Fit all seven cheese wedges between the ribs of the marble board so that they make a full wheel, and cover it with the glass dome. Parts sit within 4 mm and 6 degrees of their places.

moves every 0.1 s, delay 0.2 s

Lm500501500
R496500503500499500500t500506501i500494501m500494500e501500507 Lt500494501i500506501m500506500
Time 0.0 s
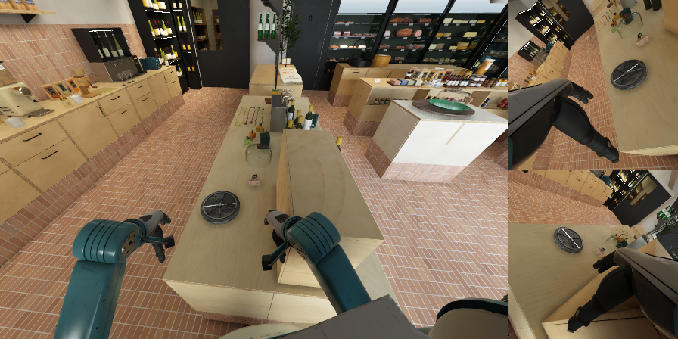C541 R515621312500600500473500596096t515488623i521606624m504606625e564617250 L433622313500600500527500404096t515512623i521394624m504394625e425614231

R489501507500497500500t500511501i500489501m500488500e503499518 Lt500489501i500511501m500512500e494498500
R479501513500493500500t500511501i500488501m500488500e503497531 Lt500489501i500512501m500512500
R471501519500491500500t500512500i500488500m500488500e501494541 Lt500487500i500512500m500512500
R472502519500491500500t500512500i500489500m500488500e501492540 Lt500488500i500511500m500512500
R478502515500493501500t500512500i500489500m500488500e499493528 Lt500488500i500511500m500512500
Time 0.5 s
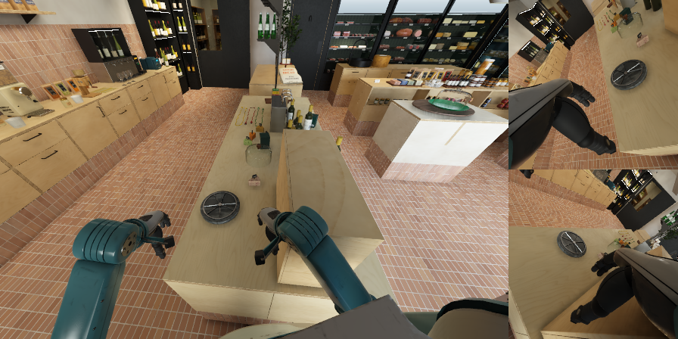C541 R507622317501600500465500594077t515500624i521592626m504593625e565616262 L433621313500600500527500404077t515499624i521408626m504407625e423614231

R486501509500496501500t500513500i500489500m500488500e497496514 Lt500487500i500511500m500512500
Rt500511500i500489500m500488500 Lt500489500i500512500m500512500
Rt500510500i500488500m500488500 Lt500490500i500512500m500512500
R500500500t500509500i500493500m500490500 Lt500491500i500507500m500507500
Rt500508500i500494500m500495500 Lt500492500i500506500m500505500
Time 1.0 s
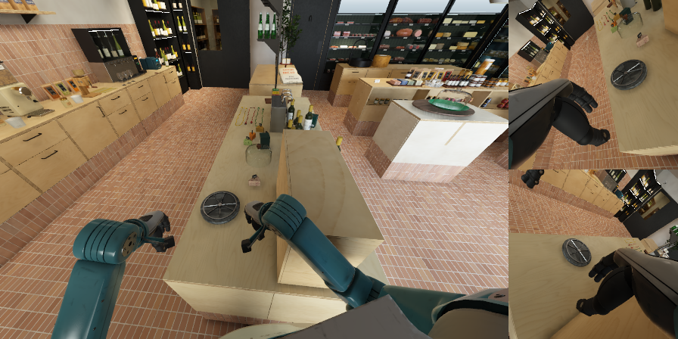C541 R501622321500600500459500591042t515518624i521575626m504574625e564614270 L433622313500600500527500404041t515482624i521426626m504426625e423614231

Rt500503500i500496500m500497500 Lt500497500m500503500 B499500501
Ri500499500m500499500 Lt500501500i500502500m500501500 B491501510
Rt500506499i500494499m500496499 Lt500493498i500506498m500504499 B477503526
Rt500502500i500499500m500499500 Lt500498500i500501500m500501500 B463504542
Rt500506499i500495499m500498499 Lt500494499i500504499m500502499 B452504555
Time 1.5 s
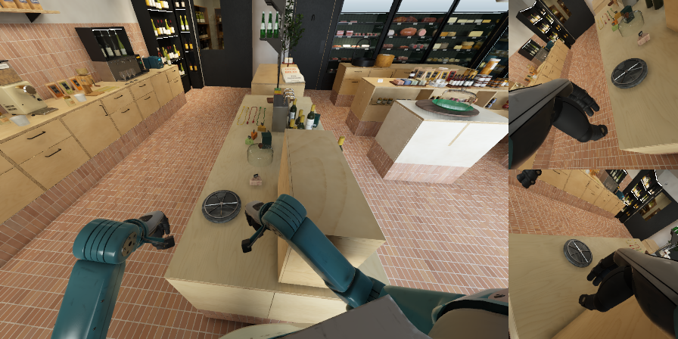C542 R501623321500600499459501591028t515525624i521568626m504568625e564614268 L433622312500600499527499404029t515476624i521433625m504431625e423614229

Rt500499500i500502500m500501500 Lt501490498i500506499m500503499 B445504563
Lt500502500i500498500m500499500 B442504565
Li500496501m500499501 B445504562
B452504555
B463503544
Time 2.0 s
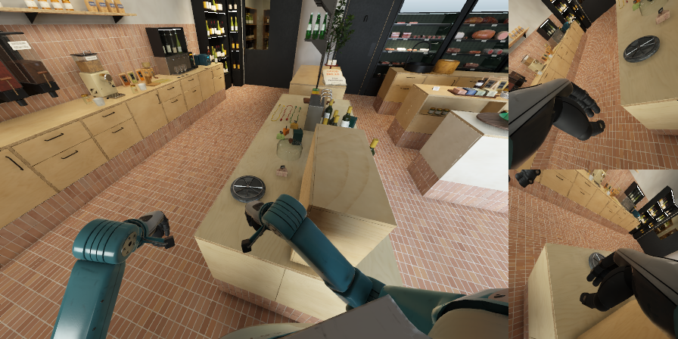C541 R501622321500600500459500591026t515527624i521567625m504567625e564614270 L433622313500600500527500404022t515471623i521434625m504433625e423614232

B476502528
B490500511
B498498502
B497494502
B492490505
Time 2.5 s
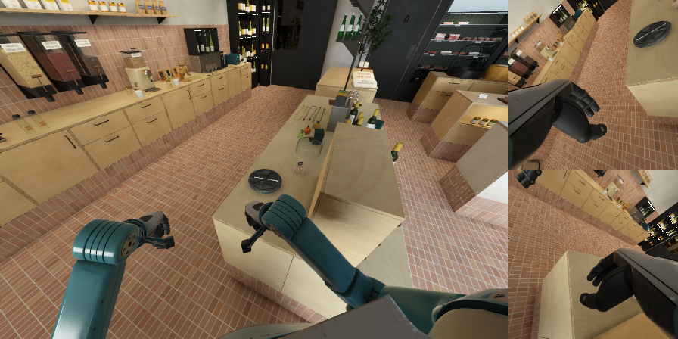C541 R501622321500600500459500591026t515526624i521568625m504568625e564614269 L433622312500600500527500404027t515474624i521432625m504432625e423614231

B487485507
B483480509
B479476512
B476473514
B474469515
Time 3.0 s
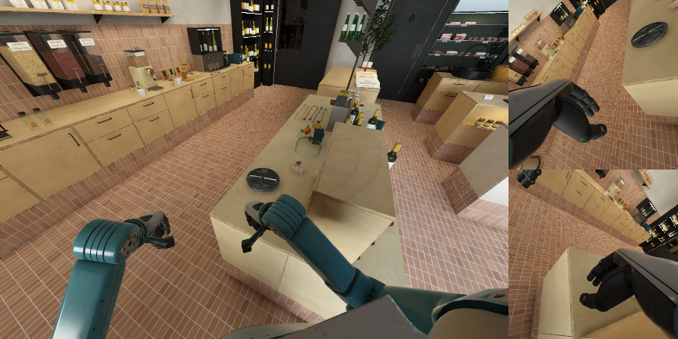C541 R501622321500600500459500591026t515526624i521568625m504568625e563614270 L433622312500600500527500404027t515474624i521432625m504432625e422614232

B471465517
B468462519
B465459520
B463456521
B462453522
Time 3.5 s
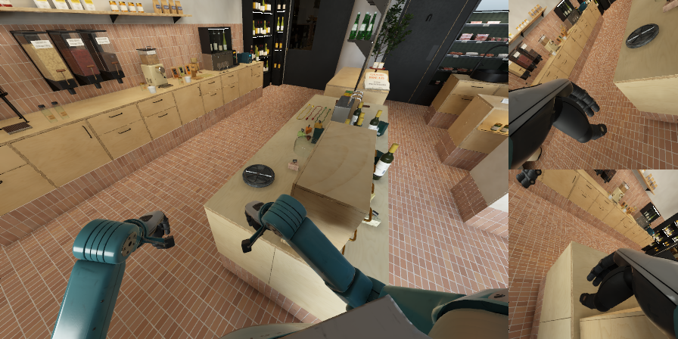C541 R501622321500600500459500591026t515526624i521568625m504568625e562614271 L433622312500600500527500404027t515474624i521432625m504432625e421614233

B460451524
B458449525
B456447525
B455445526
B455444527
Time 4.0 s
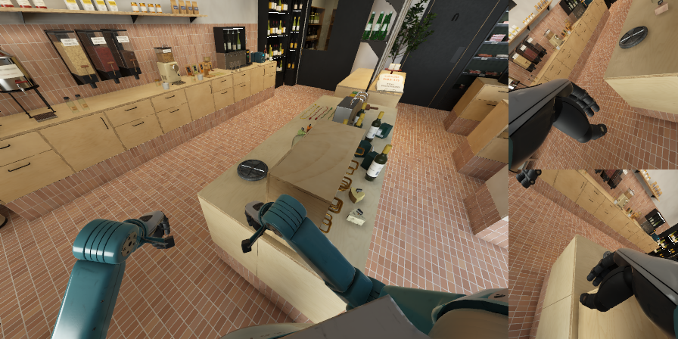C541 R501622321500600500459500591026t515526624i521568625m504568625e564614270 L433622312500600500527500404027t515474624i521432625m504432625e423614231

B455444527
B454444527
B454444527
B454445527
B455445526
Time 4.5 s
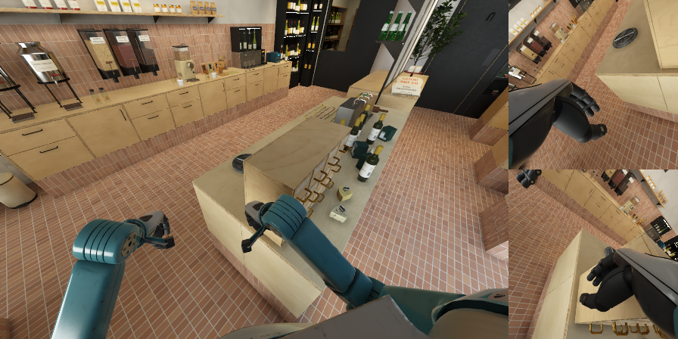C541 R501622321500600500459500591026t515526624i521568625m504568625e561614271 L433622313500600500527500404027t515474624i521432625m504432625e420614234

B456446525
B458448525
B459450524
B460452523
B462455522
